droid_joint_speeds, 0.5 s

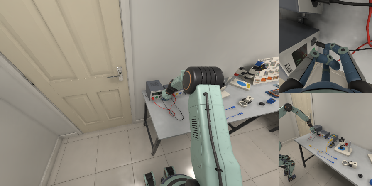R joints 18 43 87 27 26 159, 598 -162 818, 33 6 -94, -90 33 -29, 11, tips 0 27 97, 7 3 146, -5 5 145. Torso joints 247. Base. Camera 54 192 1498, 70 -16 -70, -22 -98 0

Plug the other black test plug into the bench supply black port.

[0.00, 0.02, -0.05, -0.01, 0.03, -0.02, 1.00, 0.000, 0.000, 0.000, 0.000, 0.000, 0.000, 0.000, 0.000, 0.000, 0.000, 0.000, 0.000, 0.000]
